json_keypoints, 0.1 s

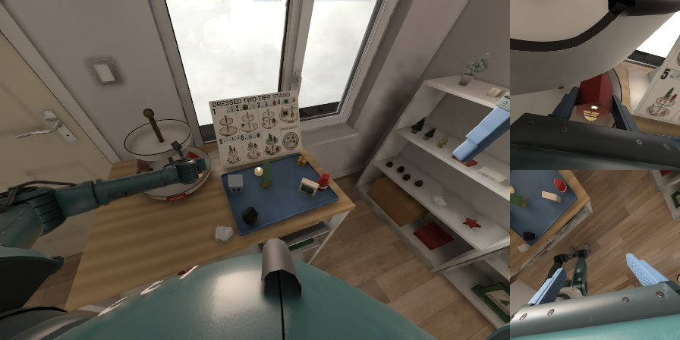R 327 -333 424, 0 0 -100, 0 -100 0, 110. L 590 320 93, 75 35 -57, 43 -90 1, 58. Base. Head 6 46. Camera 108 8 579, 69 7 -72, 11 -99 0
{"right": {"points": [326.5, -332.7, 544.2, 326.7, -267.6, 424.3, 326.7, -397.6, 424.2]}, "left": {"points": [500.9, 278.5, 161.5, 607.1, 284.8, 93.5, 573.6, 355.6, 92.9]}, "base": [0.0, 0.0, 0.000], "head": [0.105, 0.800]}

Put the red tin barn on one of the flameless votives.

{"right": {"points": [327.8, -332.2, 543.7, 327.8, -267.1, 423.7, 327.8, -397.1, 423.7]}, "left": {"points": [500.8, 278.1, 145.5, 604.1, 288.8, 76.5, 574.9, 350.5, 76.1]}, "base": [0.0, -0.1, 0.000], "head": [0.105, 0.797]}
